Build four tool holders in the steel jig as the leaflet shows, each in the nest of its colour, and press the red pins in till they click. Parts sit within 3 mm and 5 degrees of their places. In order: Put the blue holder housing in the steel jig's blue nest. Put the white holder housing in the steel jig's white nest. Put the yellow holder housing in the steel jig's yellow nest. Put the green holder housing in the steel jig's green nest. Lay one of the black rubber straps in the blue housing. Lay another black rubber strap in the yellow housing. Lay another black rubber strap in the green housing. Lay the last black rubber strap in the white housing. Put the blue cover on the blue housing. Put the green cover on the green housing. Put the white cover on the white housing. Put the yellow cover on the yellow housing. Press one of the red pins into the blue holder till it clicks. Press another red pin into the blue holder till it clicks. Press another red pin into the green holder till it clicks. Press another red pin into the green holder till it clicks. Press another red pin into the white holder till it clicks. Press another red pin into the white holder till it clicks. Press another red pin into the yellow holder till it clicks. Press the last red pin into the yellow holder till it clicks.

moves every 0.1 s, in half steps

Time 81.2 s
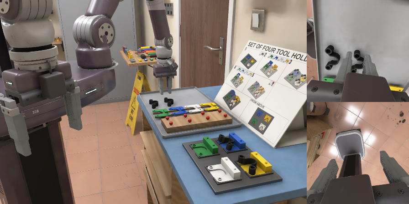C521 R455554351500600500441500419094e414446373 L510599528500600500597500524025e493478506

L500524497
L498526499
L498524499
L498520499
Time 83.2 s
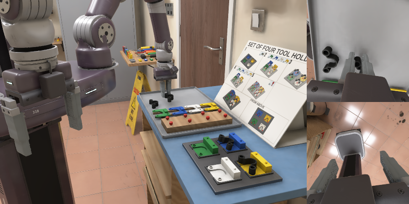C521 R455554351500600500441500419094e414446373 L511600527500600501597499523016e494478505

L528440444
L540460420
L545478407497500500500
L542490402
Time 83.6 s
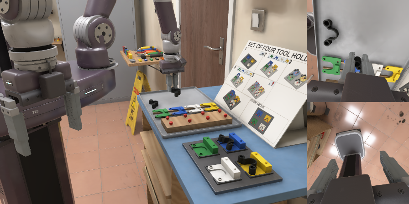C521 R455554351500600500441500419094e414446373 L519591513500600501597500523016e497470493

L537496398
L533498396
L527498394
L523498396
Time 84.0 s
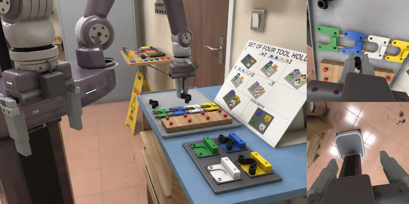C521 R455554351500600500441500419094e414446373 L526591494500600501597500523016e503469479

L520498394
L516500393
L510500391
L505498390
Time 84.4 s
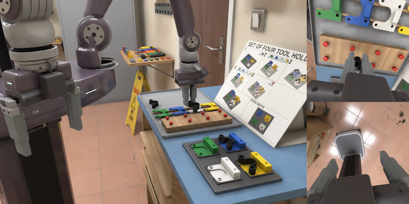C521 R455554351500600500441500419094e414446373 L531591470500600501597500523016e506468465

L500498391
L497500392
L491502393
L489504393
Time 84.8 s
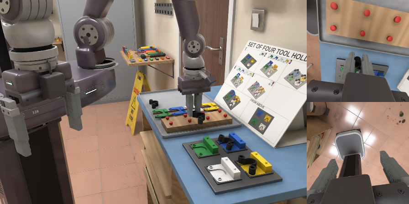C521 R455554350500600500441500419094e414446373 L531591447500600502597499523016e506468450

L486512396
L485520405
L487534436
L491542469
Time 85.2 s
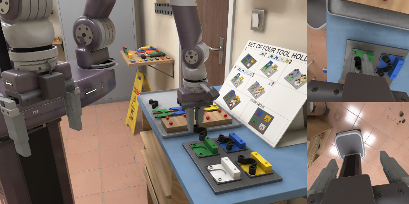C521 R455554350500600500441500419094e414446373 L529595429500600502597499523016e506472437

L495540489
L498528499
L499516502
L497508500
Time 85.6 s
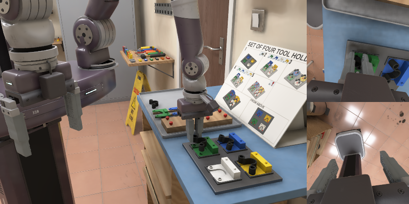C521 R455554350500600500441500419094e414446373 L529602428500600501597500523016e509478435

hold
L498500499
hold
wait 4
L496498502
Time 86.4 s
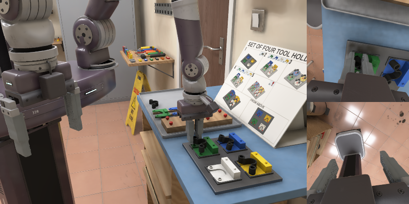C521 R455554350500600500441500419094e414446373 L529602428500600501597500523016e510478435

hold
L498498503
hold
hold
L497500500
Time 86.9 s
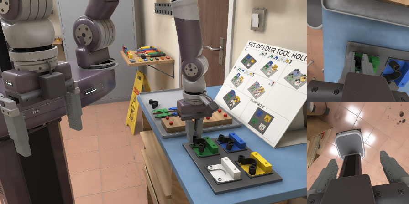C521 R455554350500600500441500419094e414446373 L529602428500600501597500523016e510478435

L497504500500498500500
L497508500
L497508500
L500508500
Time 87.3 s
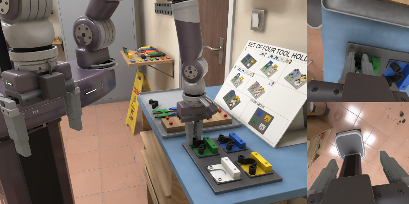C521 R455554350500600500441500419094e414446373 L529604428500600501597500524016e510480434

L500506500
hold
L497500500
hold
hold
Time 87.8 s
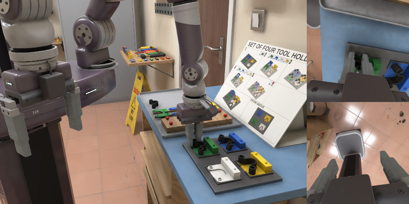C521 R455554350500600500441500419094e414446373 L529605428500600501597500524016e511481434

L499494502
L499492502
L497492500498498499500
L496496499498496499500
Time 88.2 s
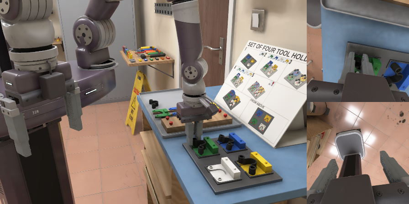C521 R455554350500600500441500419094e414446373 L529604428500600500597500525016e510480434

L497502500
L497508500
hold
hold
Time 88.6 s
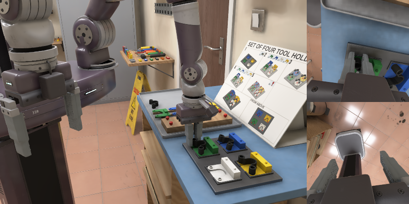C521 R455554350500600500441500419094e414446373 L529605428500600500597500526017e511481434

hold
L499498502
L499496502
L500496500500502500500
L500498500500504500500
L500502500500504500500
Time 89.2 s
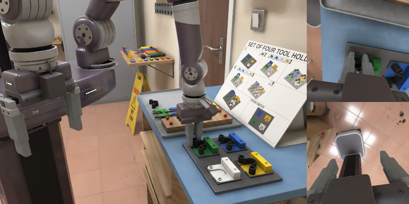C521 R455554350500600500441500419094e414446373 L529605428500600500597500524017e511481434

L497506500
hold
hold
L499500502
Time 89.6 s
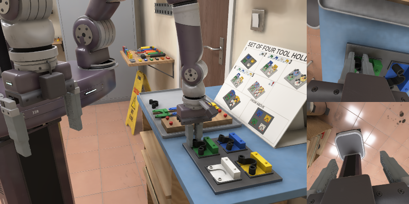C521 R455554350500600500441500419094e414446373 L529606428500600500597500524017e511481434

hold
L499500502500500500511
hold
hold
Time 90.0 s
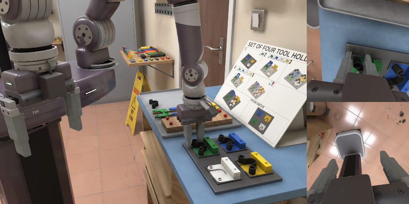C521 R455554350500600500441500419094e414446373 L529606428500600500597500524028e511481434

L497500500
L497496500
L497482500
L499462504
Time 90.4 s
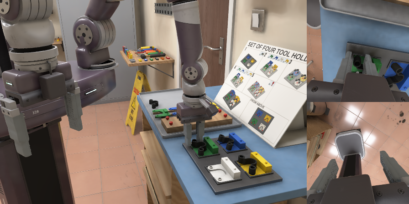C521 R455554350500600500441500419094e414446373 L529604428500600500597500523028e511480434

L503444520
L510436541
L515448568
L519466590
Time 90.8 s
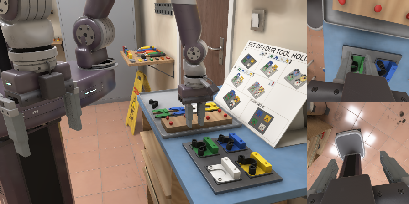C521 R455554350500600500441500419094e414446373 L531592438500600500597500523028e506471443

L518484602
L511492607
L503496608
L496498608
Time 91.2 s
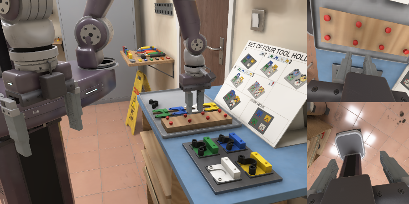C521 R455554351500600500441500419094e414446373 L533591457500600499597500523028e507469458

L487498607
L480498606
L472500603
L465500603
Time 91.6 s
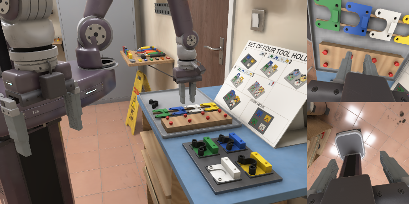C521 R455554351500600500441500419094e414446373 L529591482500600499597500523028e505468472

L456500599
L448498596
L442498591
L437498587
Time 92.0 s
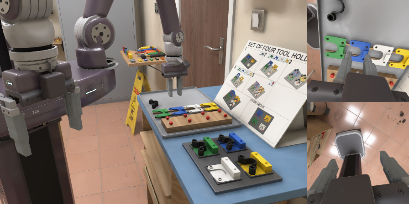C521 R455554351500600500441500419094e414446373 L519591499501600498597500523028e498468486

L432500584
L428502579
L422506574
L422512567
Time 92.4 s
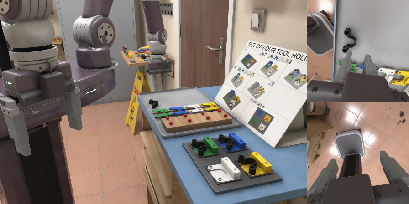C521 R455554351500600500441500419094e414446373 L502592517501600498597499523028e488469497

L434520554e470516548
L450526538e481522540
L470528521e494522528
L487526508e503522517
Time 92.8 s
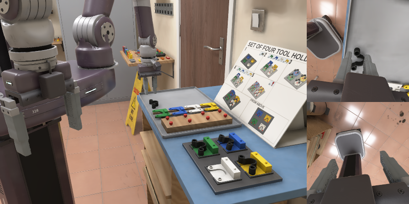C521 R455554351500600500441500419094e414446373 L494597524501600499597500523028e483473506

L494514501e506512509
L497504498e503504502
Le503500500
hold
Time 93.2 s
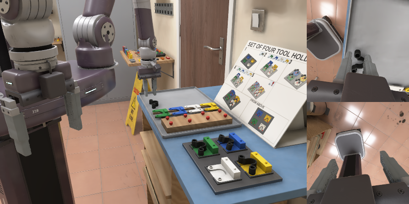C521 R455554351500600500441500419094e414446373 L493599524500600499597500524028e484474507

hold
hold
L500500497
hold
L500498497
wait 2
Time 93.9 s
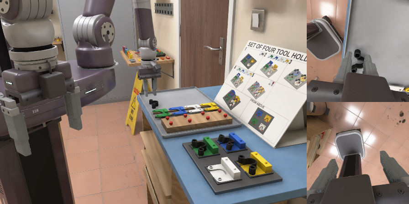C521 R455554351500600500441500419094e414446373 L493599524500600499597500524028e484474507

hold
L500508497503500500497
L500518497503500500496
L500524497
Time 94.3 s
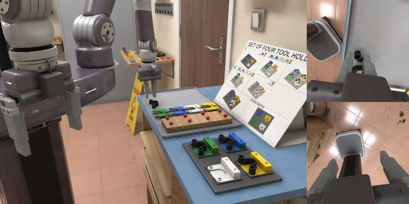C521 R455554351500600500441500419094e414446373 L494601523500600500597500524024e485476507

L500524500500500500503
L498524499
L498520499
L500514497
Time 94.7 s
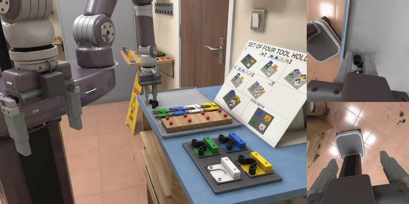C521 R455554351500600500441500419094e414446373 L494607523500600500597500524027e486481510

L498506499
L498502499
hold
hold
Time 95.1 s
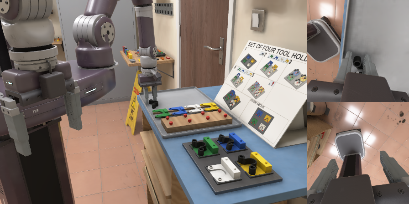C521 R455554351500600500441500419094e414446373 L494607523500600500597500524027e487482510

L498498499502500501497
L498498499502500501496
hold
L501498498500500500497
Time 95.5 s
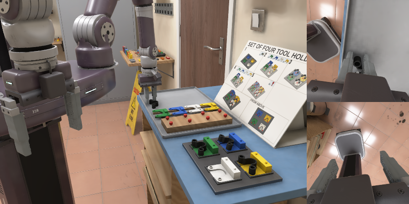C521 R455554351500600500441500419094e414446373 L493607524500600501597500524023e487482510

hold
L498498499500500500497
hold
L500498497501500498497
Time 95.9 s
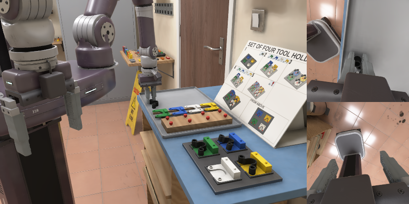C521 R455554351500600500441500419094e414446373 L494607524500600501597500524016e487482510

L500496497
L498478499
L501456496500500500496
L513438482500500500509
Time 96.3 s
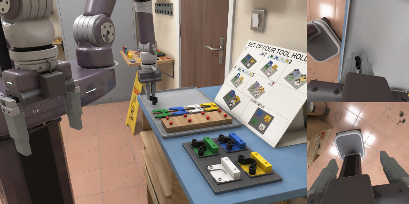C521 R455554351500600500441500419094e414446373 L494601523500600501597499524014e486478508

L526430464497500500497
L545442441
L561464423
L567482410497502500496
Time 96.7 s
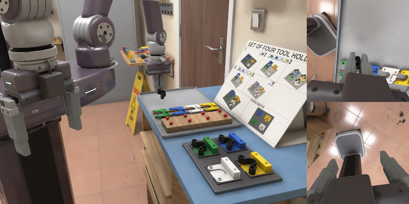C521 R455554351500600500441500419094e414446373 L505591511500600501597500524013e489468496

L567490408497502500509
L563496403
L560498400
L557500398
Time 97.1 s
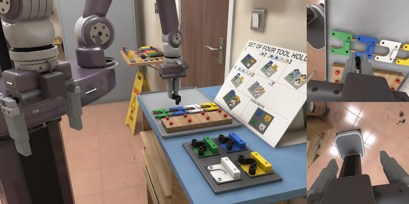C521 R455554351500600500441500419094e414446373 L518591491499600501597501523014e499467482

L554500398
L551498396497500498509
L546498395497500498509
L540498393497500498509
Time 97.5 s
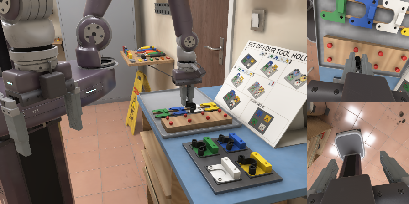C521 R455554351500600500441500419094e414446373 L529591470499600501597500523014e505467467

L534500391498500499509
L531500389497500500509
L528498387497500500509
L520498386496500499509
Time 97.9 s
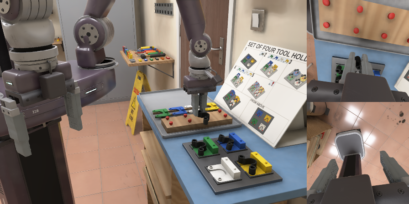C521 R455554350500600500441500419094e414446373 L536590447499600501597500523014e508469452

L515500387
L509498385498500499509
L503498386498500499500
L498500387497500500509
